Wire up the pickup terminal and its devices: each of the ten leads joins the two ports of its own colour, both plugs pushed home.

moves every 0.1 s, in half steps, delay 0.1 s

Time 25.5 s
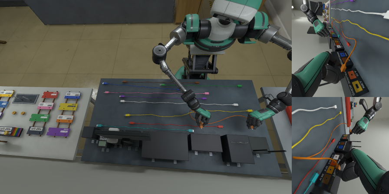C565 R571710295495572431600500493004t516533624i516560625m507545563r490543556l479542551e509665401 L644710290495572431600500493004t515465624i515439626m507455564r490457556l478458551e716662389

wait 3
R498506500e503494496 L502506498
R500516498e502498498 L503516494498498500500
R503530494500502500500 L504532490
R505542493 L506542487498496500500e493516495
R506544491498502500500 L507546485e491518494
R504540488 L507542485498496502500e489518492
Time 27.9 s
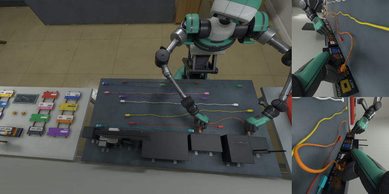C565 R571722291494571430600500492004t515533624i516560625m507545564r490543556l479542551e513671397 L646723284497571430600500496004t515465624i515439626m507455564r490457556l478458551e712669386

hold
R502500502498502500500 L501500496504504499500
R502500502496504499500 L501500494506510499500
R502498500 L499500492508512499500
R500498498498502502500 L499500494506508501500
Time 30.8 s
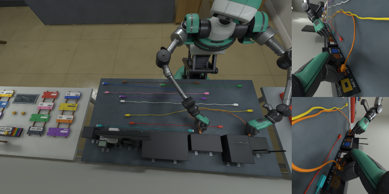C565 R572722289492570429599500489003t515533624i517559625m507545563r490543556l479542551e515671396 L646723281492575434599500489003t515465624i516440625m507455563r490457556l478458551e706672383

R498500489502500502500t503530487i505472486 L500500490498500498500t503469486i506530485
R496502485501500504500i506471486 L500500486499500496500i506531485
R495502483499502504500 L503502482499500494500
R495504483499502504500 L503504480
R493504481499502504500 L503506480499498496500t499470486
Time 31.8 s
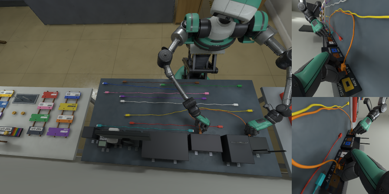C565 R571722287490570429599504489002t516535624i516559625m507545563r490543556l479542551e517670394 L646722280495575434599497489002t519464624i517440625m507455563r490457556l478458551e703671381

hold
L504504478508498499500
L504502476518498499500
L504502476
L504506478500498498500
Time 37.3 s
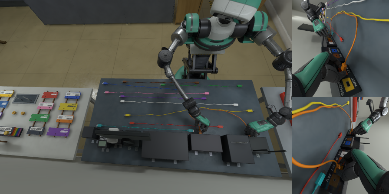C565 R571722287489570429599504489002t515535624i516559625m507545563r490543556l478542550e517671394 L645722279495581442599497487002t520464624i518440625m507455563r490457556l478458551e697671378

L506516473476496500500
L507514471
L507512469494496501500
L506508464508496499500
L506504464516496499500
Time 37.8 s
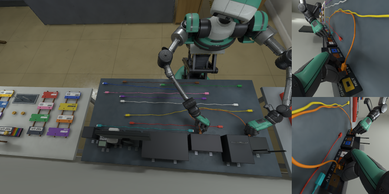C565 R571722287489570429599504489002t515535624i516559625m507545563r490543556l478542550e517671394 L645722280494575434599496487002t521464624i518441625m507455563r490457556l478458551e702671381

L506504464512496498500
hold
L507510469488494500500
L507514471478494500500
L507516471475496502500
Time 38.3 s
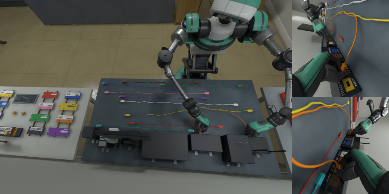C565 R571722287489570429599504489002t515535624i516559625m507545563r490543556l478542550e517671394 L645722279495580441599497487002t521465624i518441625m507455563r490457556l478458551e697670379

L507516469480496501500
L507512469492496501500
L507510467502496498500
hold
hold
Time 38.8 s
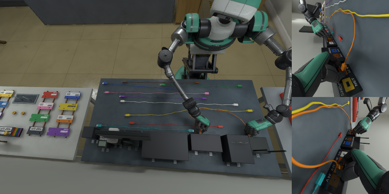C565 R571722287489570429599504489002t515535624i516559625m507545563r490543556l478542550e517671394 L645722280494575434599496487002t521465624i518441625m507455563r490457556l478458551e702672381

L507510467
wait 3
R494506485
R495506483t504529487
R495506481
hold
Rt502522491i504477490 Lt498476490i502523490
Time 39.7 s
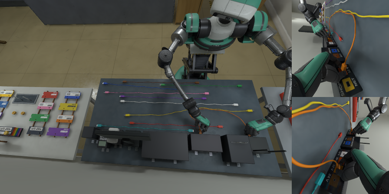C565 R571722287489570429599504489002t516535624i516559625m507545563r490543556l478542550e518671394 L645722280494576435599496487002t521464624i518441625m507455563r490457556l478458551e701671380

R494506485t500508498i501492498 L505510468t499492498i500508498
R494506485500500500500t499500500i500501500 L505510472t499501500i499500500
R496504489t499499500i500501500 L505510483t497502500i497499500
R497504491t499498500i500501500 L505506485t498502500i498498500
R498502500t500497500i500501500 L504502490t498502500i499497501
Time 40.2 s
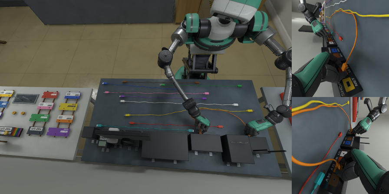C565 R571722286490570429599504489005t516534624i516562626m507545563r490543556l478542550e518671394 L645722279495576435599496488004t523467624i519440625m507455563r490457556l478458551e702671381

R500502502t500496500i500503500 L501500494t498503500i499495501
R499500504i500503499 L501500496t498503500i499495501e504492501
L500498498i498494501
Rm500499504r500498504l501498502 Lt498502500i498494501
R502500500t500499500m500499506r500499503l500498505 Li498494501
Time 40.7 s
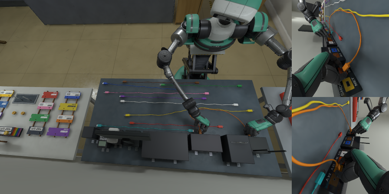C565 R571722286489570429599504489010t515529624i516565625m507545563r490543556l478542550e516670395 L645722280496575434599496489008t522470624i518438625m507455563r490457556l478458551e704670381

R501496504m499500507r500498507l500499504 L500494502t498501500
R500490510i499500501m500500504l500499506 L499488508
R501478520m500500502r500500504 L501478518t500499500i499497500
R501468531t500498500i500501500m500500502r500500502l501499504e477468517 L501468529t499503500m500501503r500502502l500501502
R503456541i500501500r500500502 L503456541t498503500i500501500m500501506r500502504
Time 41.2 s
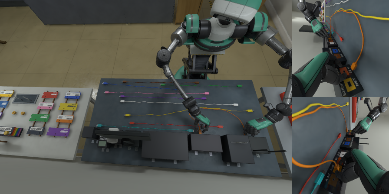C565 R571720288489570429599504489011t515528624i515566626m507544570r490541563l478539557e514668396 L645720281496575434599496489012t520471624i516432625m507455563r490457556l478458551e706668383

R503452545m500500502 L504454547t496503500i499501500r500502507l501502505
R504460539m500500502 L503460541m499500506l501501503
R502472527m500500502r500499501 L502472527m499500506
R500488514m500500502 L500488512m500500502r500500502l501501503
R499496504 Lm500500502r500500502
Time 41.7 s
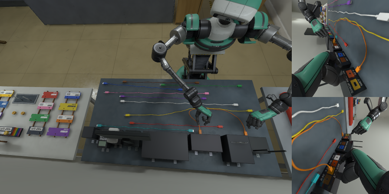C565 R572710298490570429599504489014t515527624i515567626m507544573r490541565l479539559e508661402 L646710291496574433599496489014t516473624i515433625m506457571r490459563l478460556e715662389

Lm500500502r500500502
Lt499500500r500500502l500500502
L500498502
hold
L500502498
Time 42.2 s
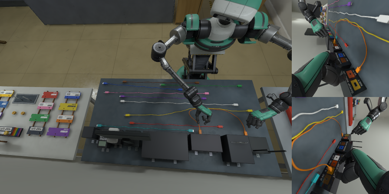C565 R572709299489570429599504489014t515527624i515567626m507544574r490540566l479539559e508660402 L646710291496575434599496489014t515473624i515433625m506457574r490459566l479461559e715662389

L501510492498500502500e496502497
L501520484497500504500
L502528476495500505500
L502530474495500505500
L501524480495500505500
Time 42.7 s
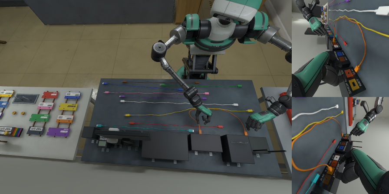C565 R572709299490570429599504489014t515527624i515567626m507544574r490540566l479539559e508660402 L646714288494573432599498489014t515473624i515433625m506457574r490459566l479461559e714664388

L500514488
hold
L500500500
hold
hold
L500506500
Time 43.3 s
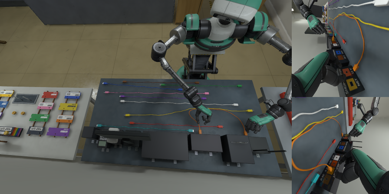C565 R572709299490570429599504489014t515527624i515567626m507544574r490540566l479539559e508660402 L646717285492572431599500489014t515473624i515433625m506457574r490459566l479461560e712668386

L500514502
L500528502500498500500
L502536502500496500500
L502544502
L502544502500498500500e496514499
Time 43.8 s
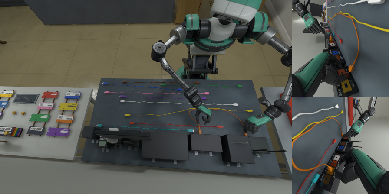C565 R572709299490570429599504489014t515527624i515567626m507544574r490540566l479539559e508660402 L647723285494572431600500491014t515473624i515433625m506457574r490459566l479461560e712670386

L502540502500498500500
L502530500
L500520502
L500512500
hold
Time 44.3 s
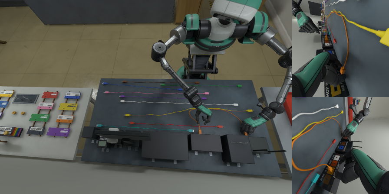C565 R572709298490570430599504489014t515527624i515567626m507544574r490540566l479539559e508660402 L647731286494572431600500492014t515473624i515433625m506457574r490459566l479461560e711674386

L500502502
hold
Lt500496500i500504500
hold
Li500504500
Lt501497500i501505500
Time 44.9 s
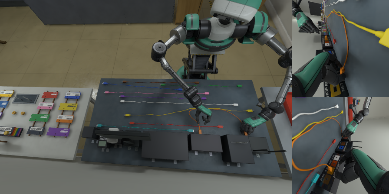C565 R572709299490570429599504489014t515527624i515567626m507544574r490540566l479539559e508660402 L647732286494572431600500492010t514470624i515434626m506457574r490459566l479461560e711674386

Lt501497500i501506500
Li501506500
Lt500497500i501507499
R500500500 Lt500497500i501508499
Lt500499500i501505499
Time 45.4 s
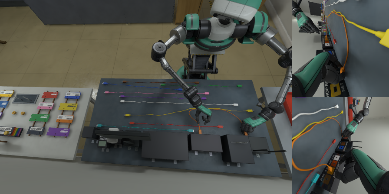C565 R572709299490570429599504489014t515527624i515567626m507544574r490540566l479539559e508660402 L646731286494572431600500492005t515467624i515439626m506457574r490459566l479461560e711674386

Lt501492498i502510497m500500498r500500498l500500499
Lt502486495i503516494m500500497r500500497l501500497
Lt502483494i503518493m500500497
Lt502483494i503518493m500500497r500500497
Lm500500497r500500497l501499497
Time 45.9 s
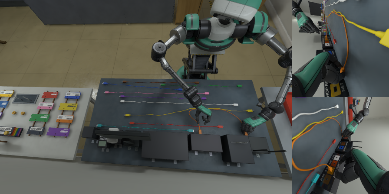C565 R572709299490570429599504489014t515527624i515567626m507544574r490540566l479539559e508660402 L647731286494572431600500492003t515466624i516441626m506456571r490459563l479461557e711674386

Lm500500497
Lm500500497r500500497
Lm500500497r500499497l500500498
L502498498
L502492500m500500497r500499497l500500498
L500478500
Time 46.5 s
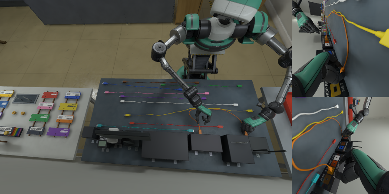C565 R572709299490570429599504489014t515527624i515567626m507544574r490540566l479539559e508660402 L647731286494572431600500492003t515466624i516441626m506456567r490459559l479460553e711674386

L500460500t501488497i502513496m500500497r500499498l500499499
L499444504t501493498i501508498m500499498l500499499
L498434514r500499499e517458509
L495432519l500499500
L493436521500498500500
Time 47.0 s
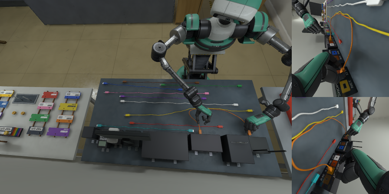C565 R572709299490570429599504489014t515527624i515567626m507544574r490540566l479539559e508660402 L647721287494572431600500492004t515467624i516440626m506455563r490458557l478459551e713668387

L491452517
L490466509
L493482503
hold
hold
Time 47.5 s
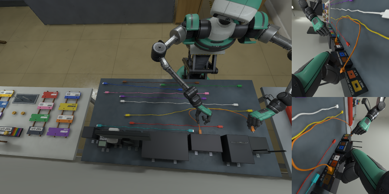C565 R572709299490570429599504489014t515527624i515567626m507544574r490540566l479539559e508660402 L645710290495572431600500493005t515467624i516441626m506455563r490457556l478458551e716662389

hold
L500506500
L500514500
L500528498502500500500
L503540496504502501500
L503544494
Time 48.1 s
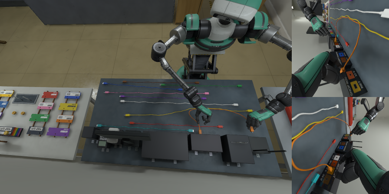C565 R572709299490570429599504489014t515527624i515567626m507544574r490540566l479539559e508660402 L645713290495572431600500493005t515467624i516441626m506455563r490457556l478458551e715663389

L501538494502502500500e491516492
L499526492
L500514490
L501506492
L501502496
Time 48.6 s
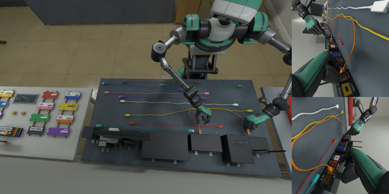C565 R572709298490570429599504489014t515527624i515567626m507544574r490540566l479539559e508661402 L645721288494573432600500491005t515467624i516441626m506455563r490457556l478458551e713668387

L500500498
hold
hold
L502502500
L502504500498500500500
L504506499
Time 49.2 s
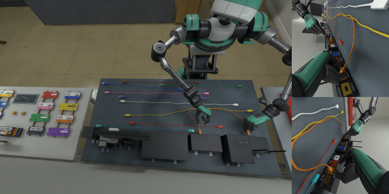C565 R572709299490570429599504489014t515527624i515567626m507544574r490540566l479539559e508661402 L645722287494573432600500491005t515467624i516441626m506455563r490457556l478458551e712668386

hold
L501500496
hold
hold
hold
